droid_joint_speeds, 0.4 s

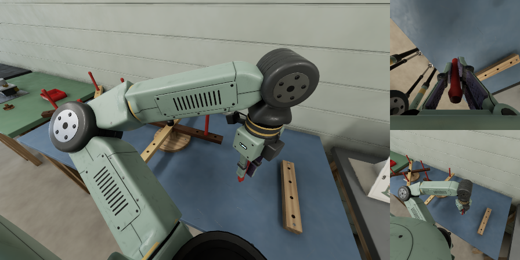R joints -73 107 49 135 49 103 -130, 476 -7 174, 0 -1 -100, 83 -55 1, 11. Torso joints 587. Base. Head 23 42. Camera 233 32 503, 68 29 -67, 39 -92 0

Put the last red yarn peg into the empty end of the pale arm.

[-0.79, 0.06, 0.02, -0.20, 0.01, 0.08, 0.56, 0.94, -0.002, 0.000, 0.000, 0.000, 0.00, 0.00]
